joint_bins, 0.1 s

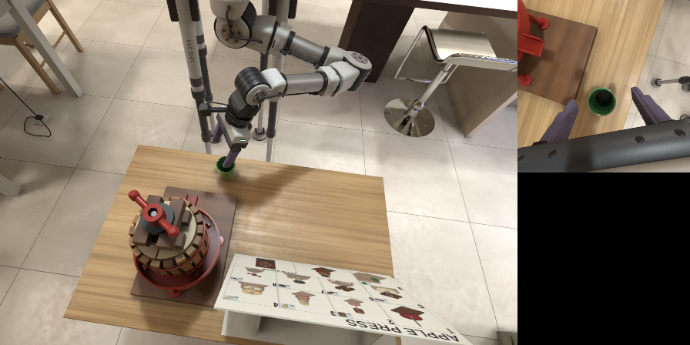R joints -74 77 80 144 88 83 4, 551 -66 866, 11 -38 -92, -96 -28 0, 83. Torso joints 564. Base. Camera 995 -36 1504, -49 9 -86, 11 99 4

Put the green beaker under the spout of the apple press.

127 127 132 127 130 127 131 192 128 128 128 128
